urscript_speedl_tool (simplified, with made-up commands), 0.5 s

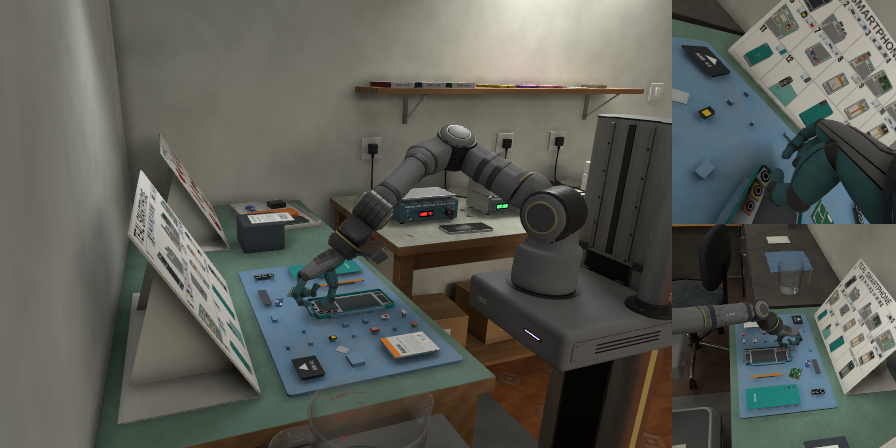R -37 427 836, -8 100 -3, -95 -8 -32, 8, tips 15 24 91, 15 54 92, 6 36 60. Base. Camera 452, 0 30 95, 100 -1 0

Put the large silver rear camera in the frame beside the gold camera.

speedl(in_tool([0.001, 0.001, 0.001, 0.00, -0.01, 0.01]), a=5)
rq_move(236)
set_thumb([0.000, 0.004, 0.000])
set_index([0.000, -0.006, 0.000])
set_middle([0.000, 0.000, 0.002])
set_base([0.000, 0.000, 0.000])
